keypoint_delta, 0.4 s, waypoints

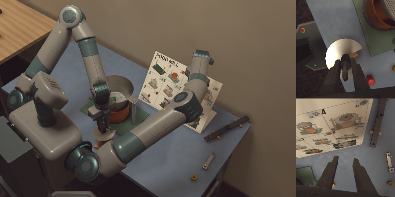R 281 1271 1221, 0 100 0, 54 0 -84, 38. L -159 1356 1079, 0 100 0, 75 0 66, 25. Base. Camera 1498, 3 73 69, 100 -4 0

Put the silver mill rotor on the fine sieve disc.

R500500500 L501376550484500473513500527 B500500500
